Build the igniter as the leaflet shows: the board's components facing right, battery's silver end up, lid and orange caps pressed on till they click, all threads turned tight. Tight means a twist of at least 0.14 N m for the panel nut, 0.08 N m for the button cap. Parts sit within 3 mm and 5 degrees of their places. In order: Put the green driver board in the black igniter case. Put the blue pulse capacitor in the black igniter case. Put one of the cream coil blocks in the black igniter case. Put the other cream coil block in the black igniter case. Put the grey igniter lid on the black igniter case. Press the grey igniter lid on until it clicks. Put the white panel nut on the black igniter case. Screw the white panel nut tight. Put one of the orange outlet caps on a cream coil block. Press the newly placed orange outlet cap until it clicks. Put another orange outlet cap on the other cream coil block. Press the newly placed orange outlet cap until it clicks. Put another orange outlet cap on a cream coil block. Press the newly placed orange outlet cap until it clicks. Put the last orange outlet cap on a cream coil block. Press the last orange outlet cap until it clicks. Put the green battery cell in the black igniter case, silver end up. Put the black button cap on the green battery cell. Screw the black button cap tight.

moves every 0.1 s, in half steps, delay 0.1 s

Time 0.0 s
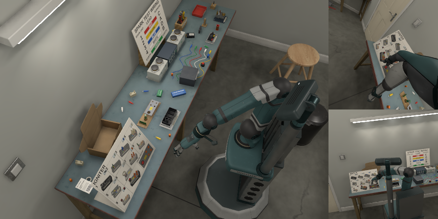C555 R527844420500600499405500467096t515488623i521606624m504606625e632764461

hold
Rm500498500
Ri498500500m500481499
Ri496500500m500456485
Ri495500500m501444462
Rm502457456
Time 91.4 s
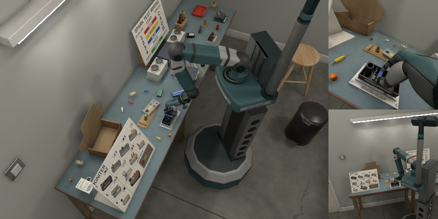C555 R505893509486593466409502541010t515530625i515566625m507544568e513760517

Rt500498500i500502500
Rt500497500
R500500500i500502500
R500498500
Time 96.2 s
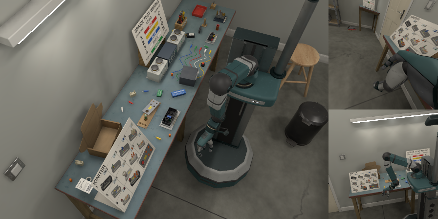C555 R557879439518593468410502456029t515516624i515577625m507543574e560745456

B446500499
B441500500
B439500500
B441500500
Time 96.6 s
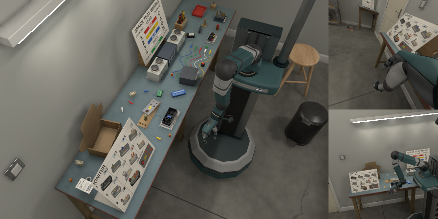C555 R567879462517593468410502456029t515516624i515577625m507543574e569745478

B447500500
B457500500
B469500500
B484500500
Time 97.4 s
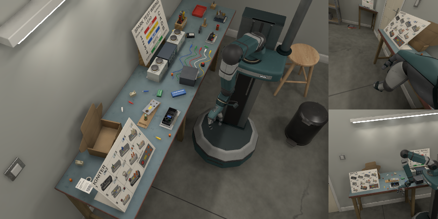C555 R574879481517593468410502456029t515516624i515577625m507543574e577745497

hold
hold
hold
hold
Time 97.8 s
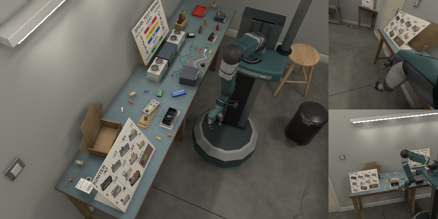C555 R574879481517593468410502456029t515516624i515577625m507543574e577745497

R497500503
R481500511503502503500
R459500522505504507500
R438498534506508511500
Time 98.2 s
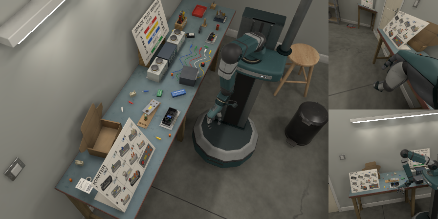C555 R570879483515594469409500458029t515516624i515577625m507543574e574745499

R423498544509510512500
R411500548513510512500
R403500554514508514500
R400500557516508513500
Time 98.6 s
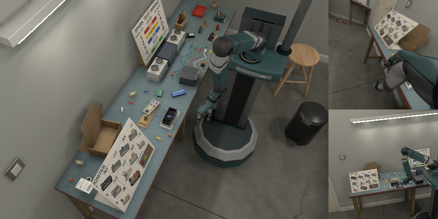C555 R552879493504597476407495464029t515516624i515577625m507543574e564743511

R400500557515506511500
R400498557517504511500
R400498557517504511500
R400498557517502511500
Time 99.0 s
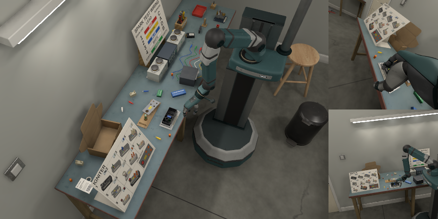C555 R531879504496599487406492466029t515516624i515577625m507543574e557741524

R400500557517500511500
R400500557519500510500
R400500557518498508500
R400500557518496508500
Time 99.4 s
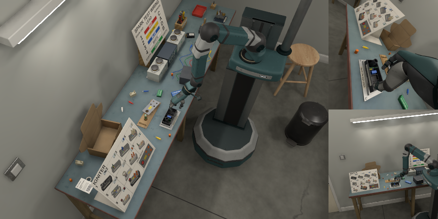C555 R509879516489599500407490464029t515516624i515577625m507543574e552742534

R402500556518496508500
R402500556519494506500
R402500556519494506500
R402500556519492506500
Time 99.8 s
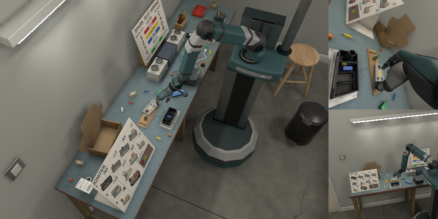C555 R488879528485598513409491459029t515516624i515577625m507543574e548746542

R401500554519492506500
R401500554519492506500
R401500554519490506500
R401500554519490506500
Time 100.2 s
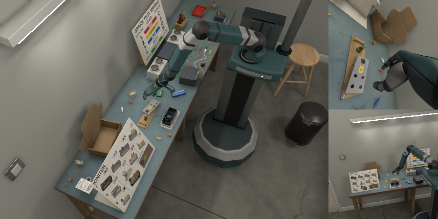C555 R466880540480595526412495452029t515516624i515577625m507543574e544754548

R405500553519490506500
R411502548518490504500
R424504542516490503500
R447514531510494503500
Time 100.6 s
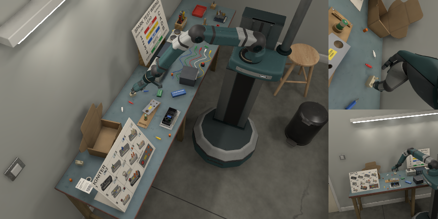C555 R447880550476590536416500445029t515516624i515577625m507543574e541765553

R470524522505498502500
R487520511
hold
R502500499
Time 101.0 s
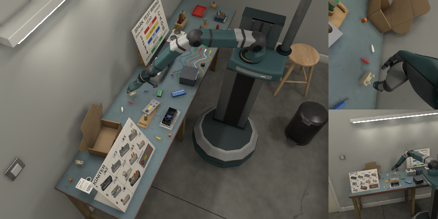C555 R443883553475589538417501445029t515516624i515577625m507543574e539771555

hold
R500502500
R500516506498502501500
R500528513498504501500
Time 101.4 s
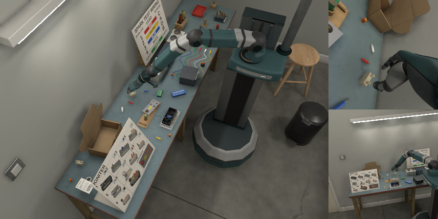C555 R443885554475589538416500445029t515516624i515577625m507543574e539772555

R499534513
R498536511500502500500
R496532512500502500500
R495526510500502500500
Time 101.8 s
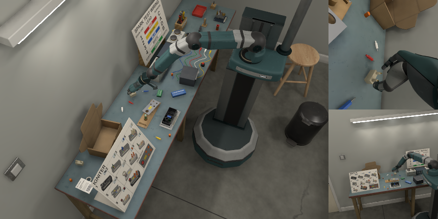C555 R443892557476589538415500447029t515516624i515577625m507543574e539780556

R498516505
hold
hold
Rt500506500i500495500
hold
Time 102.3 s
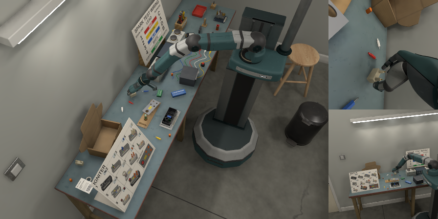C555 R442894557476589538415500447029t515516624i515577625m507543574e539782556

hold
Rt500504500i500495500
Rt500503500
Rt500503500i500495500
Rt500501500i500498500
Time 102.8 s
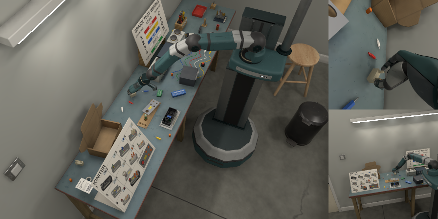C555 R442894557476589538415500447019t515523624i515570626m507543573e539782556

Rt500506499i500494499m500500498
Rt501507498i501493498m500500497
Rt501509498i501491498m500500497
Rm500500497
Rt500507499i500493499m500500497
Rt500505500i500496500m500500497
R501496502t500502500i500498500m500500497
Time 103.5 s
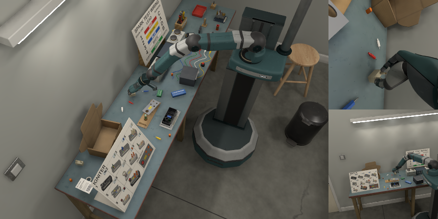C555 R442894557476589538415500447011t516528623i516564625m507543569e539782556

R501476504t500501500i500499500
R507454508500502500500t500502501i500497501m499500507
R513454512
R512478510t500503500i500496500
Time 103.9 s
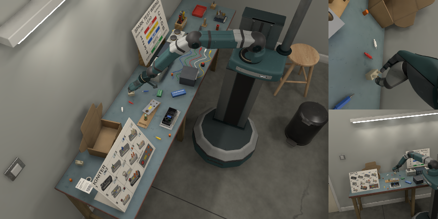C555 R444887559476589538415500448009t516529624i516563626m506543573e539774557

Rt499505500i500493500
hold
Rt500504500i501494500
Rt500504500i501493499
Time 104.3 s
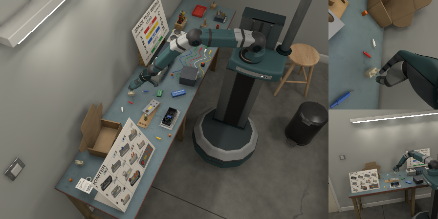C555 R444886559477589539414500448001t515534624i516557626m506543575e539773557

Rt500504500
Rt500500501i500498500
R497490497495504498500t500486500i499516501
R493478494490510495500t500479500i499522501
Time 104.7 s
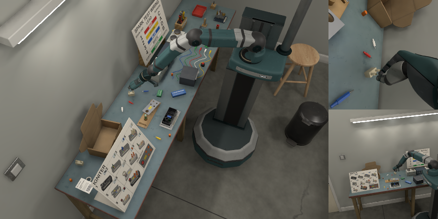C555 R444886559478590538414500449000t515534625i516555626m506544575e539772557

R489472489483518494500
R488472485478524491500i499514499
R485476484475526490500
R484482485475526490500
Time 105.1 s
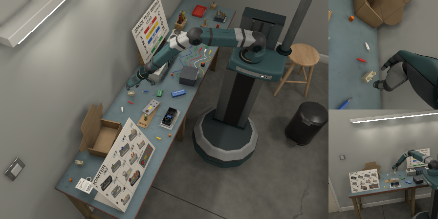C555 R442880556488596526407499464028t515516625i515576626m506544575e540771557

R486488486479524491500
R489492487483520494500
R493494492490512495500
hold
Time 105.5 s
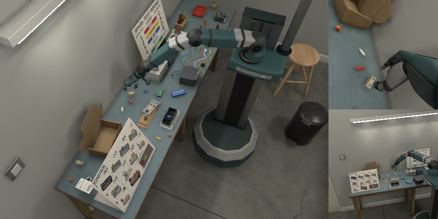C555 R440878553497599515403500478030t515516625i515578625m506544575e539773556

R500500500498502501500
hold
hold
hold
B500500497
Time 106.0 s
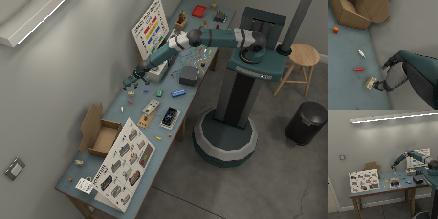C555 R440879553497599515402500479030t515516625i515578625m506544575e539773556

B500500491
B500500489
hold
hold
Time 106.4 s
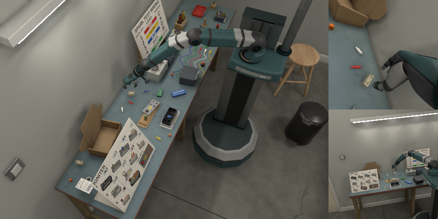C555 R439879557497599515402500481030t515516625i515578625m506544575e539773558

hold
hold
R501514502
R501528504
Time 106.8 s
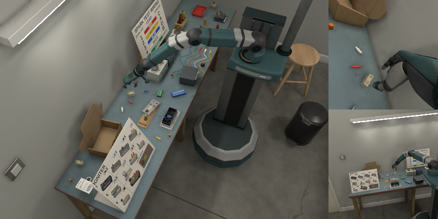C555 R440879557497599515402500481030t515516625i515578625m506544575e539774558

R501522502
hold
R500500500
hold
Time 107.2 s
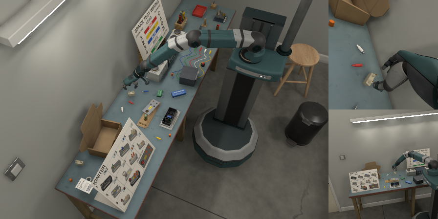C555 R440882557497599515402500481030t515516625i515578625m506544575e539776558

R500504500
R499516503
R498530505500500500500
R498536505
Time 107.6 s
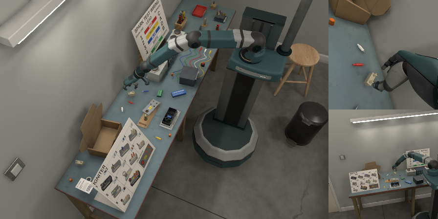C555 R439886558497599515402500481030t515516625i515578625m506544575e539780559

R500538504
R500534504500500500500
R500530504
R499518503
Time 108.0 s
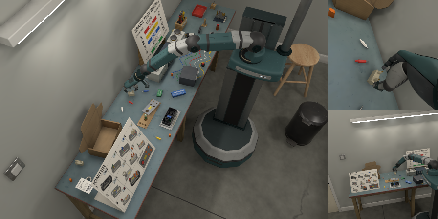C555 R439893559497599515402500481030t515516625i515578625m506544575e539788559

R500506500
hold
hold
hold
Rt500507500i500495500
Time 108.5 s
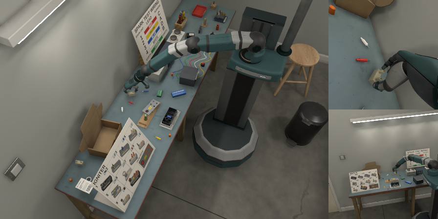C555 R439894559497599515402500481030t515516625i515578625m506544575e539788559

hold
Rt500507500i500495500
Rt500505500i500494500
Rt500504500
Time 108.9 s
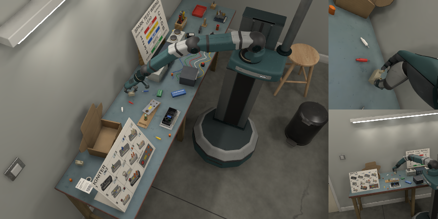C555 R439894559497599515402500481020t515523625i515572626m506543575e539788559

Rt500500499i500499500
Rt500504499i500495499m500500499
Rt501508498i501492498m500500497
hold
Ri501492499m500500497
Rt500508499m500500497
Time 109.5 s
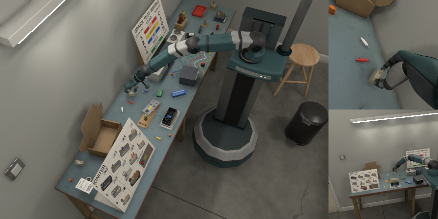C555 R439894559497599515402500481018t515524624i515571625m506544572e539788559

Rm500500497
Rm500500497
R500494500
R500486500m500500497
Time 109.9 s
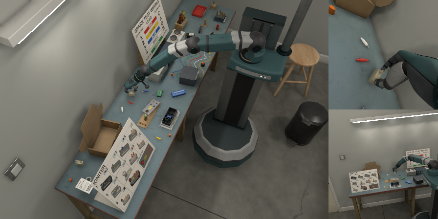C555 R439893559497599515402500481018t515524624i515571626m506544568e539788559

R500478500
R500476500m501500497
R500480500
Rm500501498
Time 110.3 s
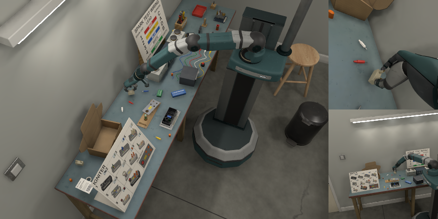C555 R439889559497599515402500481018t515524624i515571626m507544565e539783559

hold
hold
R522482511500502500500
R544464523500504500500
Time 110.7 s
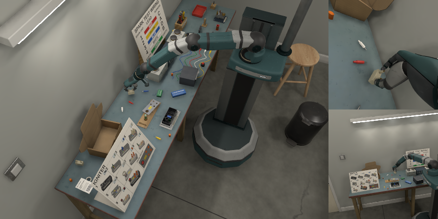C555 R441888560497599515402500482019t515524624i515571626m506545564e539780560

R564446535500506500500
R577438542500508500500
R581434545500508500500
R583436546499508498500
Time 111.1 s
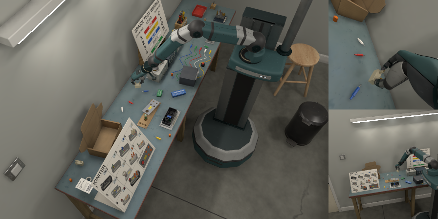C555 R455875568497599515401499486019t515524624i515571626m506545564e543756563

R587444551501510497500
R592452552499510498500
R595464555499512498500
R598474556499514498500
